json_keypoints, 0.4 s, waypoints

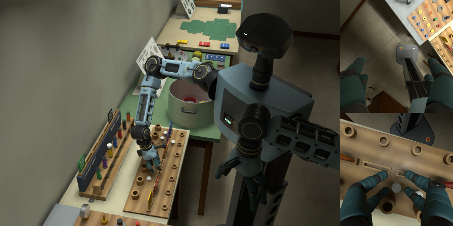R 236 -358 60, -25 16 -95, 51 86 0, 30, tips 19 -23 131, 19 23 131, -19 23 131, -19 -23 131. L 350 216 526, 0 0 -100, 0 -100 0, 112, tips 19 66 131, 19 -66 131, -19 -66 131, -19 66 131. Base. Camera 853 563 1189, -49 -64 -59, -81 59 2
{"right": {"points": [266.4, -376.9, 174.4, 223.1, -379.5, 59.8, 248.8, -336.7, 59.9], "thumb": [18.7, -23.1, 130.8], "index": [18.6, 23.0, 131.0], "middle": [-18.6, 23.4, 130.8], "ring": [-18.6, -22.8, 131.0]}, "left": {"points": [350.3, 216.3, 645.7, 350.2, 150.5, 525.7, 350.0, 282.2, 525.8], "thumb": [18.6, 66.1, 131.0], "index": [18.6, -66.1, 131.0], "middle": [-18.6, -66.1, 131.0], "ring": [-18.6, 66.1, 131.0]}, "base": [0.0, 0.0, 0.000]}

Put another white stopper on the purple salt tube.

{"right": {"points": [266.2, -377.3, 155.0, 225.3, -376.3, 40.3, 246.5, -341.0, 40.5], "thumb": [18.7, -19.1, 130.8], "index": [18.6, 18.0, 131.0], "middle": [-18.6, 19.4, 130.8], "ring": [-18.6, -17.8, 131.0]}, "left": {"points": [350.3, 216.3, 645.7, 350.3, 150.4, 525.7, 350.1, 282.1, 525.7]}, "base": [-0.1, -0.1, 0.000]}
